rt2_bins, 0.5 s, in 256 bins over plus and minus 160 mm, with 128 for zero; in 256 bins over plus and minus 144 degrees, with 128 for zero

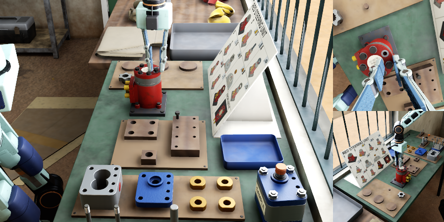R 510 37 969, 0 0 -100, 94 -33 0, 22. Base. Camera 314 -1095 1527, 16 83 -53, 98 -21 -2

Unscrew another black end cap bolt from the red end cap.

0 131 124 128 128 128 71 218 128 128 128
